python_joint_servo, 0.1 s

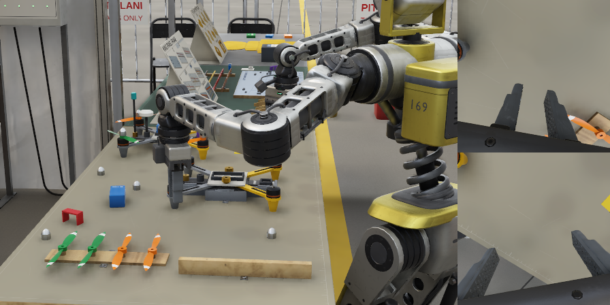R joints 100 9 -108 81 -78 75 -31, 465 3 95, 1 0 -100, 99 17 1, 96. L joints 116 118 -113 117 -100 95 -109, 228 508 78, 0 0 -100, -94 33 0, 30. Torso joints 422. Base. Camera -1071 1308 619, 78 -56 -28, -59 -81 0
right.servo_j([1.747, 0.159, -1.888, 1.411, -1.353, 1.314, -0.542])
right.gripper.move(0.096)
left.servo_j([2.022, 2.066, -1.975, 2.044, -1.753, 1.662, -1.897])
left.gripper.move(0.030)
torso.move(0.422)
base.move(0.000, 0.000, 0.000)

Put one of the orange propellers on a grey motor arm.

right.servo_j([1.746, 0.158, -1.889, 1.412, -1.354, 1.314, -0.541])
left.servo_j([2.030, 2.123, -1.924, 1.870, -1.784, 1.685, -1.730])
